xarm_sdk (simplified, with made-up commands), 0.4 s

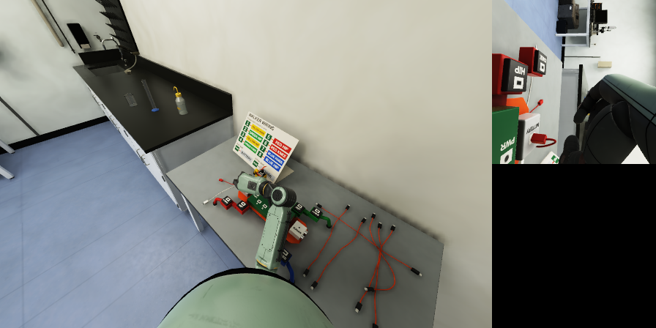R 634 -6 151, 80 1 -60, 10 98 15, 12, tips 23 34 128, 23 78 130, 8 53 89, -13 48 79. Base. Head 0 44. Camera 111 0 772, 72 0 -69, 0 -100 0
arm.set_servo_cartesian([634.3, -6.4, 150.7, 165.5, 51.9, 162.7])
arm.set_gripper_position(87)
arm.move_thumb(22.7, 34.3, 128.3)
arm.move_index(23.4, 77.9, 130.4)
arm.move_middle(7.9, 52.5, 89.4)
arm.move_ring(-13.4, 48.3, 79.3)
base.move(0.0, 0.0, 0.0)
head.move(0.0, 44.0)

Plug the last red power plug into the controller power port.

arm.set_servo_cartesian([660.5, 27.3, 176.1, 161.4, 29.0, 146.1])
arm.move_thumb(22.7, 33.9, 128.9)
arm.move_index(22.7, 78.0, 130.4)
arm.move_middle(7.9, 52.4, 88.9)
arm.move_ring(-13.4, 48.4, 79.2)
